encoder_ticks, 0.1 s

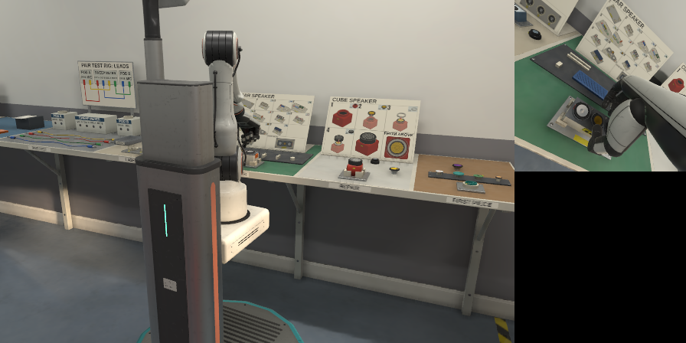R joints -27 -9 130 -40 30 40, 513 198 61, 3 0 -100, 99 10 3, 28, tips 24 32 154, 23 101 156, 9 62 105, -14 57 93, -30 56 84. Torso joints 350. Base. Camera -1022 -699 493, 85 45 -29, 47 -88 0
1736,1943,3532,1591,2386,2501,28,24,32,154,23,101,156,9,62,105,-14,57,93,-30,56,84,350,0,0,2048

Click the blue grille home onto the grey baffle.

1737,1995,3465,1597,2403,2487,29,24,32,154,23,101,156,8,62,105,-14,57,93,-30,56,84,350,0,0,2048
